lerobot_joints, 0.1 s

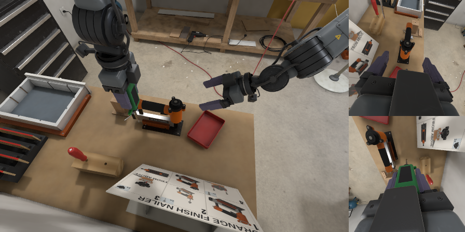R joints 106 16 -112 100 -70 12 83, 462 -55 1178, 1 0 -100, 100 1 1, 46. L joints 62 74 -99 120 -27 20 40, 338 161 1094, 0 -82 -57, -100 0 0, 94. Torso joints 628. Base. Camera 717 141 1544, -51 -13 -85, -22 98 -2
{"right_j1.pos": 106.0, "right_j2.pos": 15.9, "right_j3.pos": -112.1, "right_j4.pos": 100.3, "right_j5.pos": -70.2, "right_j6.pos": 11.6, "right_j7.pos": 82.6, "right_grip.pos": 49, "left_j1.pos": 62.4, "left_j2.pos": 73.5, "left_j3.pos": -98.8, "left_j4.pos": 119.9, "left_j5.pos": -27.1, "left_j6.pos": 19.7, "left_j7.pos": 39.6, "left_grip.pos": 100, "t1.pos": 628.0, "forward.pos": 0.0, "left.pos": 0.0, "turn_left.pos": 0.0}

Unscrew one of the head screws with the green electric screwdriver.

{"right_j1.pos": 107.9, "right_j2.pos": 11.9, "right_j3.pos": -110.4, "right_j4.pos": 105.0, "right_j5.pos": -69.5, "right_j6.pos": 12.5, "right_j7.pos": 91.7, "right_grip.pos": 39, "left_j1.pos": 62.4, "left_j2.pos": 73.5, "left_j3.pos": -98.8, "left_j4.pos": 119.8, "left_j5.pos": -27.1, "left_j6.pos": 19.7, "left_j7.pos": 39.6, "left_grip.pos": 100, "t1.pos": 628.1, "forward.pos": -0.1, "left.pos": -0.2, "turn_left.pos": 0.0}
